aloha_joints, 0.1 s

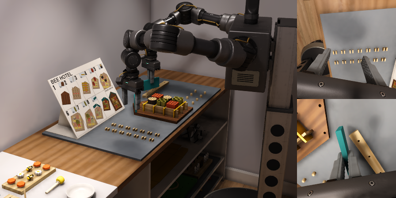R joints 99 23 -115 85 -70 10 -82, 579 -218 868, 0 -1 -100, 81 -58 0, 9. L joints 117 45 -121 105 -74 15 27, 510 362 958, 0 0 -100, 87 -50 0, 68. Torso joints 698. Base. Camera -35 2057 1681, 25 -90 -36, -96 -27 0
[2.036, 0.793, -2.120, 1.833, -1.287, 0.255, 0.465, 0.61, 1.727, 0.402, -1.999, 1.486, -1.223, 0.174, -1.438, 0.08, 0.698, 0.000, 0.000, 0.000]

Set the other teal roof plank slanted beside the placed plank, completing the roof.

[2.038, 0.794, -2.120, 1.834, -1.288, 0.257, 0.464, 0.61, 1.705, 0.280, -1.968, 1.427, -1.236, 0.175, -1.265, 0.00, 0.697, 0.000, 0.000, 0.001]
